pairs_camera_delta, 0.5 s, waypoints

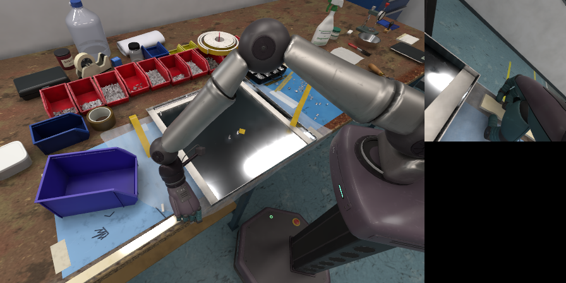R -72 226 691, -9 63 77, 56 67 -49, 15, tips 17 24 106, 18 66 107, 6 44 73, -10 40 65, -21 39 58. Camera 680, 6 -62 -78

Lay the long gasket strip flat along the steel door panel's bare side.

position x=+2 y=-21 z=-24 rotation rx=+0.1 ry=-0.1 rz=+0.0 grip=-3 thumb thumb_x=+1 thumb_y=+1 thumb_z=+0 index index_x=+1 index_y=-4 index_z=+0 middle middle_x=+0 middle_y=+0 middle_z=-3 ring ring_x=+0 ring_y=+1 ring_z=-3 little little_x=+0 little_y=+1 little_z=-2
